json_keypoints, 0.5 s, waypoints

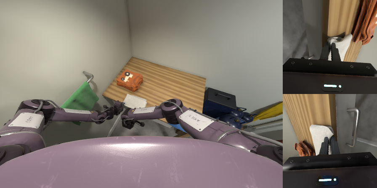R 431 23 460, 67 -32 -67, -61 28 -74, 7. L 497 165 460, 68 -31 -67, 60 -28 75, 7. Base. Head 0 58. Camera 124 2 1237, 53 0 -85, 0 -100 0
{"right": {"points": [350.1, 60.6, 539.9, 439.0, 18.8, 469.8, 422.8, 26.3, 449.8]}, "left": {"points": [415.6, 202.6, 539.5, 505.0, 161.1, 469.7, 488.6, 168.7, 449.4]}, "base": [0.0, 0.0, 0.000], "head": [0.000, 1.012]}

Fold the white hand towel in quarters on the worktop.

{"right": {"points": [350.2, 60.7, 540.1, 443.0, 17.0, 474.7, 418.9, 28.2, 445.1]}, "left": {"points": [415.9, 202.8, 539.3, 508.7, 159.4, 473.6, 484.2, 170.7, 443.8]}, "base": [0.0, 0.1, 0.000]}
